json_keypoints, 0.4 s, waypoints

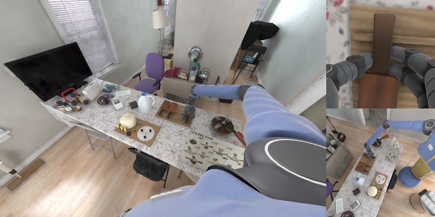R 736 -585 793, -5 5 -100, 72 69 0, 22, tips 0 -22 176, 15 22 178, -15 22 178. Base. Head -23 46. Camera 132 -41 1742, 64 -27 -72, -39 -92 0
{"arm": {"points": [741.9, -591.1, 913.1, 720.6, -599.6, 793.5, 750.9, -570.6, 793.4], "thumb": [0.0, -22.2, 176.0], "index": [15.2, 22.3, 177.6], "middle": [-15.2, 22.2, 177.5]}, "base": [0.0, 0.0, 0.000], "head": [-0.399, 0.799]}

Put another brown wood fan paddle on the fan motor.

{"arm": {"points": [742.1, -591.1, 940.0, 726.3, -594.6, 820.3, 745.8, -575.9, 820.2], "thumb": [0.0, -5.2, 169.0], "index": [15.2, 7.4, 172.7], "middle": [-15.2, 9.3, 173.6]}, "head": [-0.397, 0.799]}
